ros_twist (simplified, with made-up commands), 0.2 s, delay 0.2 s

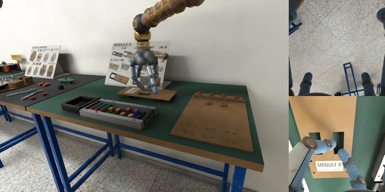R 679 -132 66, -1 0 -100, -67 75 0, 13, tips 0 -16 179, 142 0 161, 0 16 179, -146 0 157. L 249 868 216, 0 0 -100, 0 -100 0, 195, tips 0 110 179, 110 0 179, 0 -110 179, -110 0 179. Base. Camera -25 -467 306, 84 41 -35, 42 -91 -6

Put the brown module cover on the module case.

right_twist: {linear: {x: 0.018, y: 0.007, z: 0.000}, angular: {x: 0.01, y: 0.01, z: 0.02}}
right_gripper: {position: 0.013}
right_thumb: {thumb_x: 0.000, thumb_y: 0.000, thumb_z: 0.000}
right_index: {index_x: 0.000, index_y: 0.000, index_z: 0.000}
right_middle: {middle_x: 0.000, middle_y: 0.000, middle_z: 0.000}
right_ring: {ring_x: 0.000, ring_y: 0.000, ring_z: 0.000}
left_twist: {linear: {x: 0.000, y: 0.000, z: 0.000}, angular: {x: 0.00, y: 0.00, z: 0.00}}
left_gripper: {position: 0.195}
left_thumb: {thumb_x: 0.000, thumb_y: 0.000, thumb_z: 0.000}
left_index: {index_x: 0.000, index_y: 0.000, index_z: 0.000}
left_middle: {middle_x: 0.000, middle_y: 0.000, middle_z: 0.000}
left_ring: {ring_x: 0.000, ring_y: 0.000, ring_z: 0.000}
cmd_vel: {linear: {x: 0.000, y: 0.000}, angular: {z: 0.00}}
